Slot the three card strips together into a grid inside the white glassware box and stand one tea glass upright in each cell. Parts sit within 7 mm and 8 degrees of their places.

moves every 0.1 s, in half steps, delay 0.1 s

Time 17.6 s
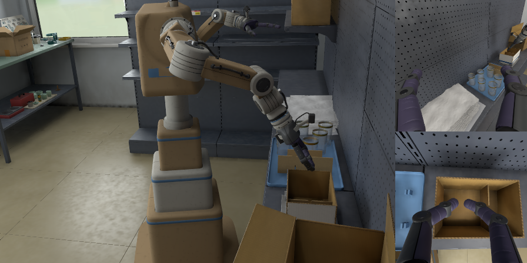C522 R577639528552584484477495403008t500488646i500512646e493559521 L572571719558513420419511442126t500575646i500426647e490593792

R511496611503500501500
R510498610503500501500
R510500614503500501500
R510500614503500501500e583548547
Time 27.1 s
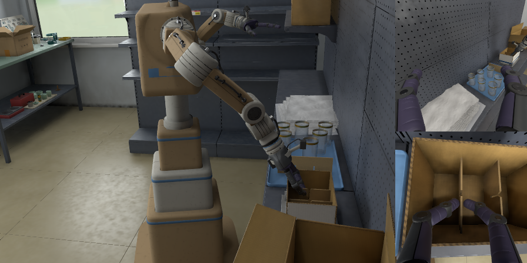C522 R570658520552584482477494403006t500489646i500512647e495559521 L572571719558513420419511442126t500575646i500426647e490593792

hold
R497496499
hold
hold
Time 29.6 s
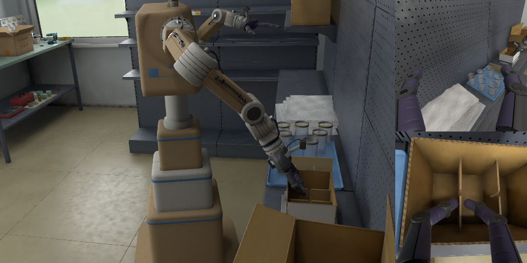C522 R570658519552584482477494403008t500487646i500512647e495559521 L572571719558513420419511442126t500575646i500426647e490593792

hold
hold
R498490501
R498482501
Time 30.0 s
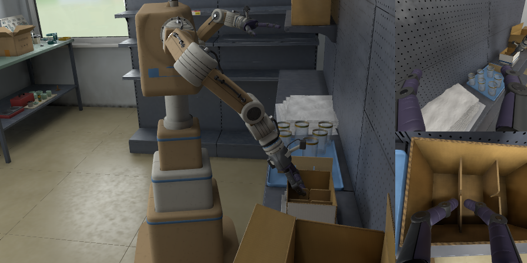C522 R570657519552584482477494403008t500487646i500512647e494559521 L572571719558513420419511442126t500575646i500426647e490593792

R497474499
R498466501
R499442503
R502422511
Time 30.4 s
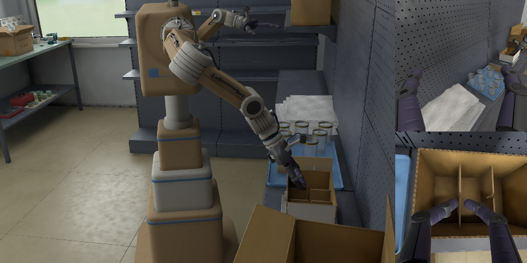C522 R570650519552583482477494403008t500487646i500512647e490557520 L572571719558513420419511442126t500575646i500426647e490593792

R510426539501500502500
R518450572502500503500
R527474593502498503500
R530488603504498502500
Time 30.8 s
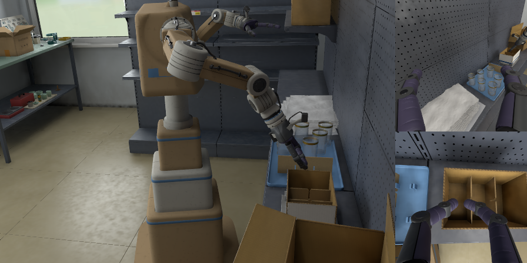C522 R574639532551584484477495403008t500487646i500512647e493556521 L572571719559513420419511442126t500575646i500426647e490593791

R529496606505500504500
R528496605505500504500
R528496605504500502500e598492540
R527498603504500502500e597492550
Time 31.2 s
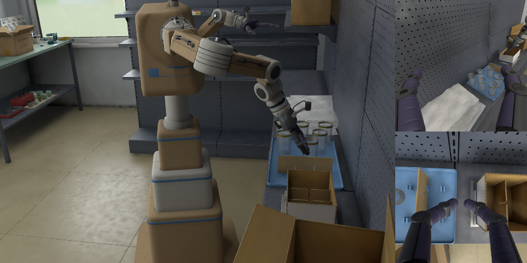C522 R581639554550586487478498403008t500487646i500512647e512555527 L572571719559513420419511442126t500575646i500426647e490593792

R525508597504498502500e588498558
R521520587504498502500
R516534562
R508548540
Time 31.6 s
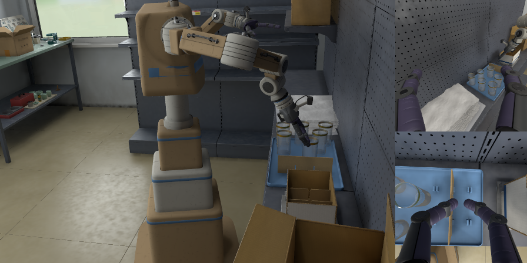C522 R586643572549587489478499402008t500487646i500512647e528556538 L572571719559513420419510442126t500575646i500426647e489593792

R502550518
R500542507
R498524501
hold
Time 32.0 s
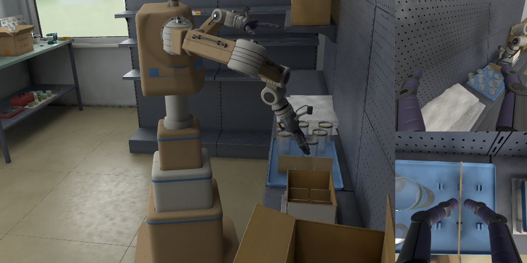C522 R587652575548587489478499402008t500487646i500512647e531561541 L572571719558513420419511442126t500575646i500426647e489593792

hold
hold
R498510501
R498524501
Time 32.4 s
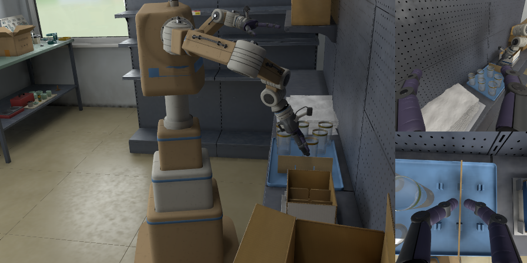C522 R587653575549587489479500402008t500487646i500512647e531562541 L572571719558513420419511442126t500575646i500426647e489593792

R497528499
R496524498
R497514499
hold
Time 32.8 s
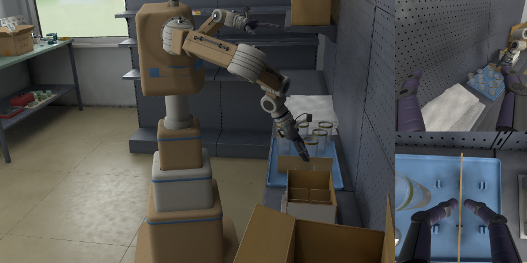C522 R586659575548587489478499402008t500487646i500512647e531565542 L572571719558513420419511442126t500575646i500426647e489593792

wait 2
Rt500504500i500495500
hold
R500496500501500502500t500504500i500495500
Rt500504501i500495500
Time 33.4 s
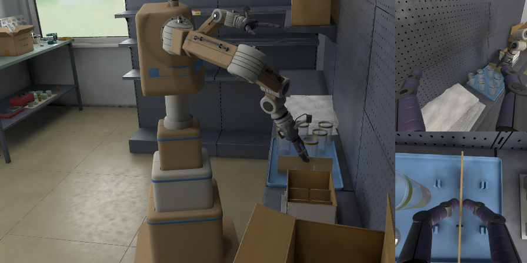C522 R586659575548587489479500402001t500490646i500509647e531565542 L572571719558513420419511442126t500575646i500426647e489593792

Rt500503499i500494497
R497498499t500511494i500481490
Rt500519488i500471481
Rt500521487i500469479
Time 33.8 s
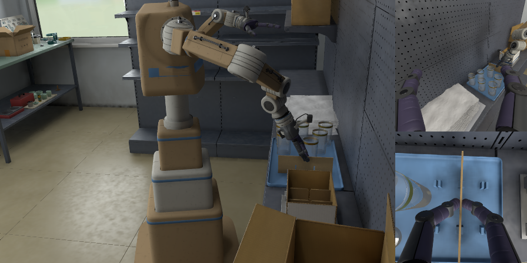C522 R587659575548587489479500402000t500492645i500506646e531565542 L572571719558513420419511442126t500575646i500426647e489593792

R497496499t500521488i500469480
R497492499
R497484499
R497474499
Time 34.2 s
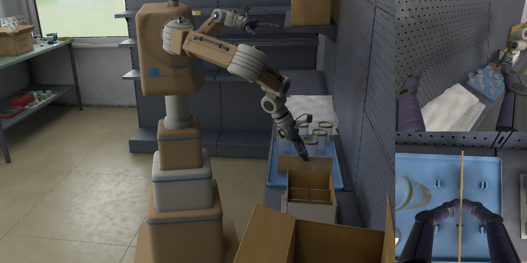C522 R587658575548587489478500402000t500493645i500506646e531564541 L572571719558513420419511442126t500575646i500426647e489593792

R498452501
R498424501
R498404497500502500500
R495394486500508500500
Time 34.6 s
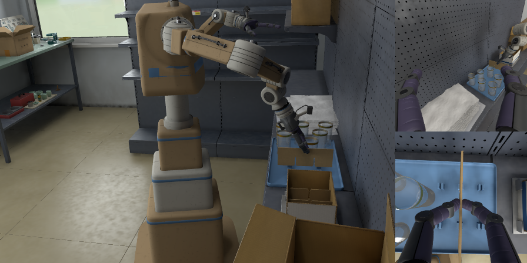C522 R586646575548587490479500402000t500493645i500506646e529557539 L572571719558513420419511442126t500575646i500426647e489593792

R494404470498518501500e497446495
R491428451498528501500e495454496 Le504500499
R487454439498536501500e497462499
R485480433498540501500e498476501
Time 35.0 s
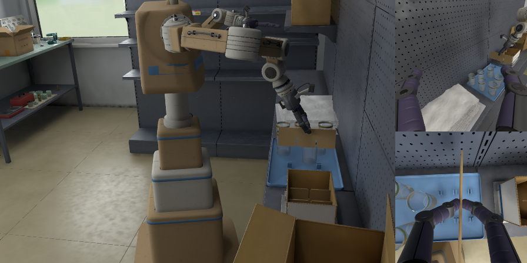C522 R585629567546587483465500406000t500493645i500506646e527548537 L572571719558513420419511443126t500575646i500426647e489593791

R488488433498540501500e499472503
R486496434499538503500
R486496434498538501500
R485498433497538502500
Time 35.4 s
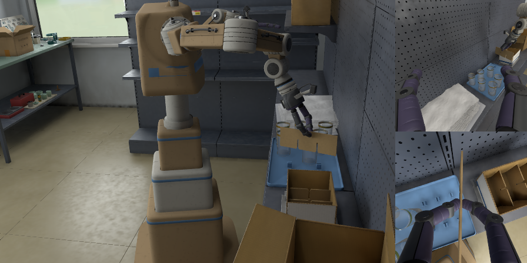C522 R582627553539587470440500420000t500493645i500506646e525544536 L572571719558513420419511442126t500575646i500426647e489593791

R486498434497538502500e503488505
R486496437498538501500e503486505
R486496434498538501500e497492499
R486498434498536501500
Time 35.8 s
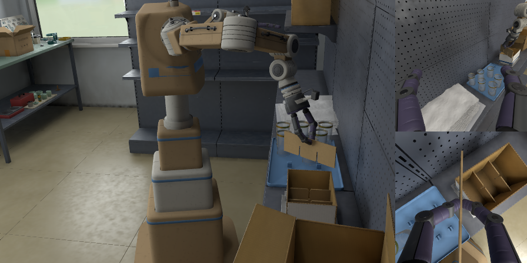C522 R579627538527587460420498441000t500493645i500506646e524543536 L572571719558513420419511442126t500575646i500426647e489593791

R488496436497536499500
R485496435498538501500
R486498434498540501500
R486498434498538501500
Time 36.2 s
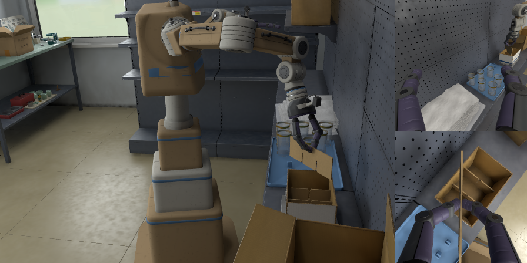C522 R576627524514588454406497465000t500493645i500506646e524544535 L572571719558513420419511442126t500575646i500426647e489593792

R487496439497534499500
R489496445497532499500
R492496460497524499500
R495496482
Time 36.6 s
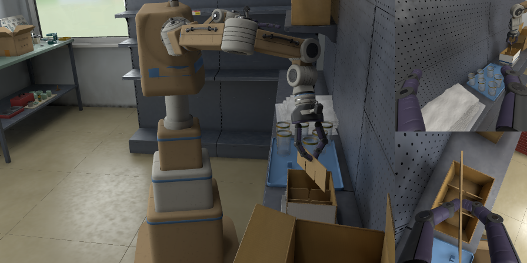C522 R574627511502587451401496490000t500493645i500506646e526545537 L572571719559513420419511442126t500575646i500426647e489593792

hold
hold
hold
R498514501500502500500
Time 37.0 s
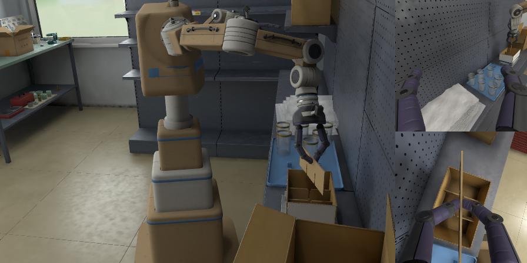C522 R574627510501587450400496492000t500493645i500506646e526545537 L572571719558513420419511442126t500575646i500426647e489593792

R498528501501504502500
R498532501500504500500
R498528501500506500500
R498520501500516500500
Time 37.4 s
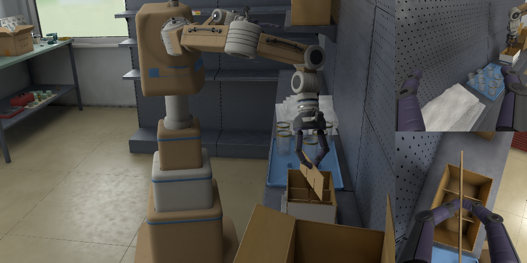C522 R574633510499587450400496495000t500493645i500506646e529549539 L572571719558513420419511442126t500575646i500426647e489593792

R498512501500526500500
R498508501500532500500
R498508501500530500500
R498510501499524498500
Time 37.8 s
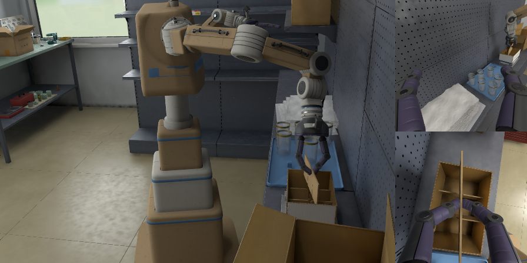C522 R574637510489587452401495514000t500493645i500506646e535552545 L572571719559513420419511442126t500575646i500426647e489593792

R497510502499514498500
R496504501
R496498501500502500500
hold
